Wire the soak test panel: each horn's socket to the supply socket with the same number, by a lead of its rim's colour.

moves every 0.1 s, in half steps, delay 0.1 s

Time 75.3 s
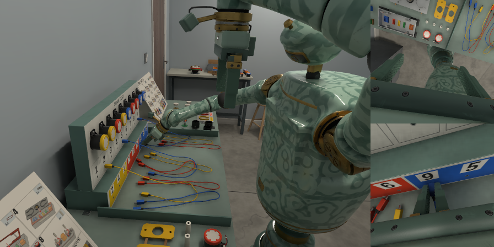C523 R450652534431572505506499600012e554589549 L524537373500600500499500600110e565506319

R503498501
R504498500
hold
hold
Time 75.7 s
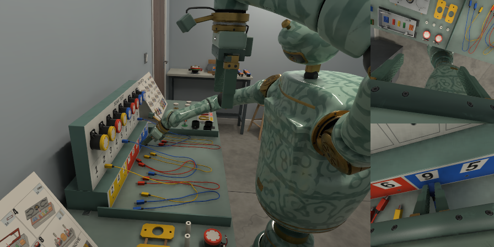C523 R450652534430571505506499600012e555590550 L523537373500600500499500600110e565506319

hold
R502498499498500501510
R503498498498500501509
hold
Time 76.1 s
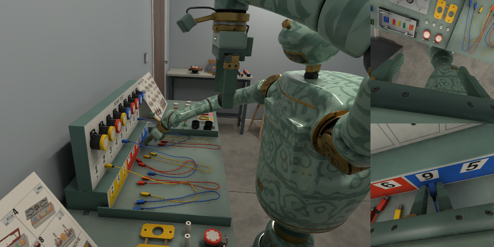C523 R450652534430571504506500600021e556590550 L523537373500600500499500600110e565506319

hold
R503496501
R516480500
R530460497
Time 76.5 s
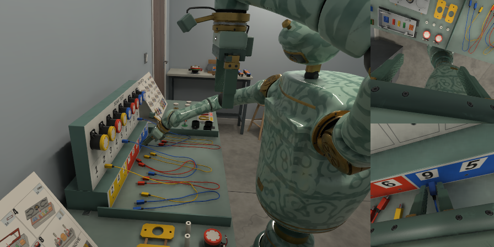C523 R452649534430571504506500600021e557589551 L523537373500600500499500600110e565506319

R547440485502504499500
R554434469502510499500
R546446444500520500500
R533468421499528498500
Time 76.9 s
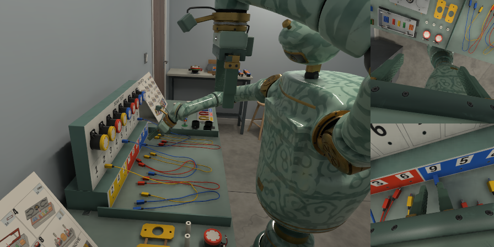C523 R461638528430571510513499599021e562584556 L523537373500600500499500600110e565506319

R521484408499534498500
R515494404500536500500e439544445
R510502400500534500500
R512510399500530500500
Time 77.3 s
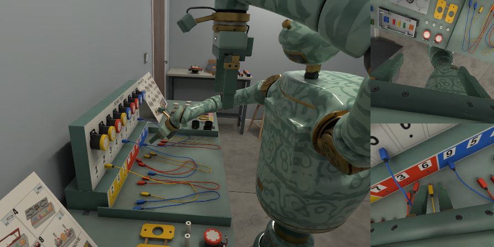C523 R465636509435571526537499593021e552593546 L523537373500600500499500600110e565506319

R511522402500524500500
R510532409500518500500
R507532427500510500500
R507528448e484522456
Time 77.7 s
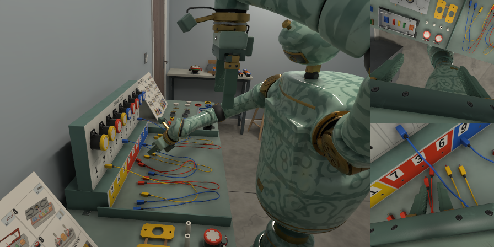C523 R467642490439571535549499587021e544604529 L523537372500600500499500600110e565506319

R503516473
hold
R502500499
hold
R499502503
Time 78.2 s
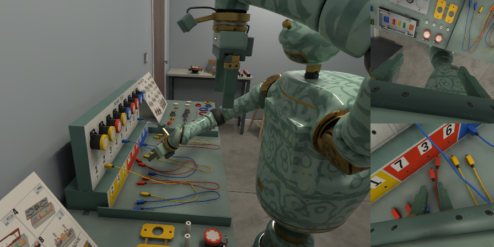C523 R467644486439571535549499587021e543605527 L523537373500600500499500600110e565506319

R484516512
R466530521
R452542529500498500500
R451548530
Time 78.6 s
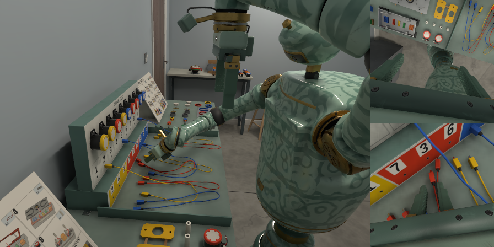C523 R461650490439571535549499587021e542604526 L523537373500600500499500600110e565506319

R460540523500498500500
R473528513
R488514507
hold
